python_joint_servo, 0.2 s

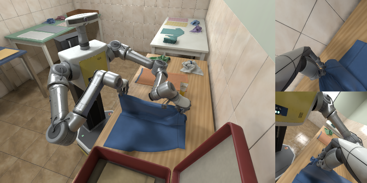R joints 62 44 -38 139 103 -75 -9, 387 -7 201, -3 8 -100, -37 93 9, 0, tips 17 41 135, 26 53 136, 8 54 136, -11 51 131. L joints 73 30 -62 85 37 -110 71, 747 150 143, -14 34 -93, -93 -37 0, 0, tips 17 -40 135, 26 -54 136, 3 -52 134, -11 -49 131. Torso joints 623. Base. Camera 935 -513 834, -49 59 -64, 77 63 0
right.servo_j([1.079, 0.772, -0.663, 2.425, 1.797, -1.312, -0.158])
right.gripper.move(0.000)
right.move_thumb(0.017, 0.041, 0.135)
right.move_index(0.026, 0.053, 0.136)
right.move_middle(0.008, 0.054, 0.136)
right.move_ring(-0.011, 0.051, 0.131)
left.servo_j([1.277, 0.522, -1.078, 1.479, 0.641, -1.926, 1.236])
left.gripper.move(0.000)
left.move_thumb(0.017, -0.040, 0.135)
left.move_index(0.026, -0.054, 0.136)
left.move_middle(0.003, -0.052, 0.134)
left.move_ring(-0.011, -0.049, 0.131)
torso.move(0.623)
base.move(0.000, 0.000, 0.000)

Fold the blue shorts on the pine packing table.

right.servo_j([1.027, 0.838, -0.626, 2.417, 1.846, -1.324, -0.246])
right.move_thumb(0.023, 0.086, 0.110)
right.move_index(0.018, 0.029, 0.122)
right.move_middle(0.005, 0.039, 0.128)
right.move_ring(-0.011, 0.051, 0.132)
left.servo_j([1.301, 0.467, -1.104, 1.405, 0.631, -1.909, 1.224])
left.move_thumb(0.023, -0.084, 0.111)
left.move_index(0.019, -0.029, 0.123)
left.move_middle(0.006, -0.041, 0.128)
left.move_ring(-0.011, -0.051, 0.132)
